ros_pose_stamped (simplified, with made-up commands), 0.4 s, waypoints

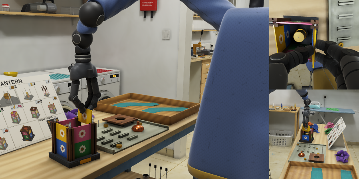R 642 86 193, 0 -4 -100, -17 -98 4, 0, tips 0 -10 176, 15 10 178, -15 10 178. Camera -242 975 506, 58 -79 -19, -80 -59 2
pose: {position: {x: 0.6424, y: 0.0860, z: 0.1932}, orientation: {x: 0.996, y: -0.085, z: 0.002, w: 0.018}}
gripper: {position: 0.0000}
thumb: {thumb_x: 0.0000, thumb_y: -0.0104, thumb_z: 0.1760}
index: {index_x: 0.0152, index_y: 0.0095, index_z: 0.1780}
middle: {middle_x: -0.0152, middle_y: 0.0097, middle_z: 0.1777}

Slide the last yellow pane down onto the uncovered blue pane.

pose: {position: {x: 0.6426, y: 0.0860, z: 0.1543}, orientation: {x: 0.996, y: -0.085, z: 0.002, w: 0.018}}
gripper: {position: 0.0002}
thumb: {thumb_x: 0.0000, thumb_y: 0.0038, thumb_z: 0.1696}
index: {index_x: 0.0152, index_y: -0.0009, index_z: 0.1734}
middle: {middle_x: -0.0152, middle_y: -0.0015, middle_z: 0.1727}
